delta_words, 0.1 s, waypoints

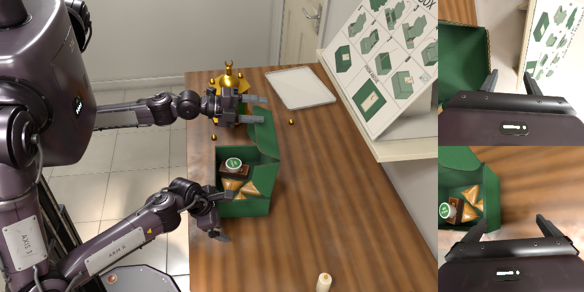R -16 860 641, 43 86 27, 8 26 -96, 110. L 99 637 851, 99 13 1, 13 -99 0, 56. Base. Camera 1796, -2 67 74, 100 4 0

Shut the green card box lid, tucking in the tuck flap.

R down 5 near 1 tipnear 1 L right 5 down 27 near 4 tipleft 13 open 1 B500500500
